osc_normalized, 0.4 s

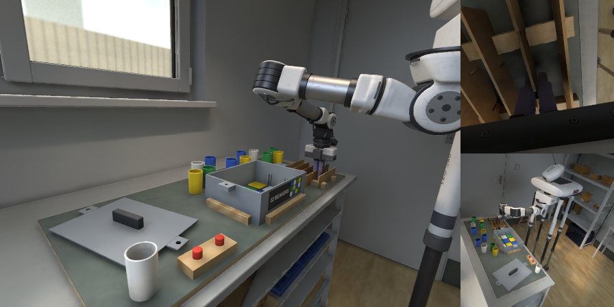R 462 -335 35, 0 0 -100, -96 29 0, 7. Base. Camera 423 621 315, 40 -89 -22, -91 -42 4

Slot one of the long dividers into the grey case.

[0.004, -0.001, 0.035, 0.000, 0.000, 0.000, 1.00, 0.000, 0.000, 0.000]
